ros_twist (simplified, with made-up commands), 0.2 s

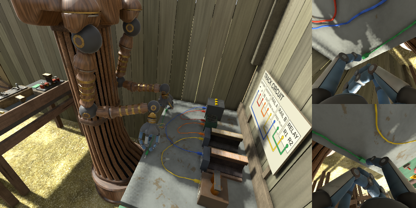R 366 -211 48, 1 -42 -91, 1 -91 42, 0, tips 0 35 114, 22 0 179, 0 -8 139, -22 0 179. L 373 294 48, 1 42 -91, -2 -91 -42, 0, tips 0 -35 114, 22 0 179, 0 8 138, -22 0 179. Base. Camera 594 -861 860, -22 80 -55, 96 29 4

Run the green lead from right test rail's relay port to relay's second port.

right_twist: {linear: {x: 0.000, y: -0.008, z: -0.069}, angular: {x: 0.00, y: 0.00, z: 0.00}}
right_gripper: {position: 0.000}
right_thumb: {thumb_x: 0.000, thumb_y: 0.000, thumb_z: 0.000}
right_index: {index_x: 0.000, index_y: 0.000, index_z: 0.000}
right_middle: {middle_x: 0.000, middle_y: 0.000, middle_z: 0.000}
right_ring: {ring_x: 0.000, ring_y: 0.000, ring_z: 0.000}
left_twist: {linear: {x: -0.003, y: 0.011, z: -0.073}, angular: {x: 0.00, y: 0.00, z: 0.00}}
left_gripper: {position: 0.000}
left_thumb: {thumb_x: 0.000, thumb_y: 0.000, thumb_z: 0.000}
left_index: {index_x: 0.000, index_y: 0.000, index_z: 0.000}
left_middle: {middle_x: 0.000, middle_y: 0.000, middle_z: 0.000}
left_ring: {ring_x: 0.000, ring_y: 0.000, ring_z: 0.000}
cmd_vel: {linear: {x: 0.000, y: 0.000}, angular: {z: 0.00}}
